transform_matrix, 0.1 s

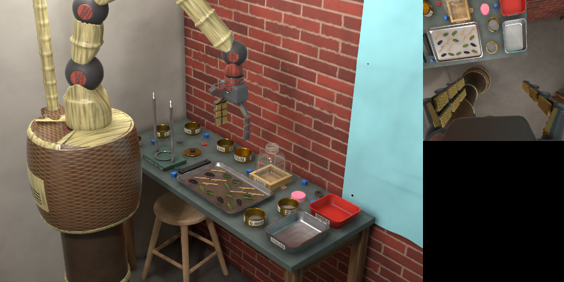R 408 -343 1178, 0 0 -100, 0 -100 0, 132. Base. Camera -666 -1795 2046, 50 74 -45, 83 -56 0
matrix: 1.000 0.000 -0.001 0.408 0.000 -1.000 0.001 -0.343 -0.001 -0.001 -1.000 1.178; gripper: 0.132
base: 0.000 0.000 0.000

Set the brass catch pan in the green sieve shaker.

matrix: 1.000 0.000 -0.001 0.407 0.000 -1.000 0.001 -0.343 -0.001 -0.001 -1.000 1.178
